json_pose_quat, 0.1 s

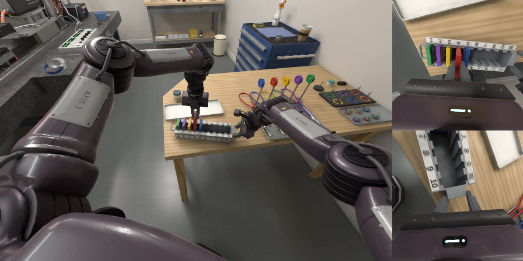R 687 72 56, 21 44 -87, 93 17 32, 43. L 622 269 141, -1 0 -100, 31 -95 0, 11. Camera 130 35 640, 61 28 -74, 42 -91 0
{"right": {"position": [0.687, 0.072, 0.056], "rotation": [0.051, -0.594, -0.764, -0.247], "gripper": 0.043}, "left": {"position": [0.622, 0.269, 0.141], "rotation": [0.000, -0.987, -0.159, 0.006], "gripper": 0.011}}

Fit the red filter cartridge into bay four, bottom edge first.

{"right": {"position": [0.687, 0.071, 0.056], "rotation": [0.051, -0.594, -0.764, -0.246], "gripper": 0.038}, "left": {"position": [0.622, 0.269, 0.138], "rotation": [0.000, -0.987, -0.159, 0.005], "gripper": 0.000}}
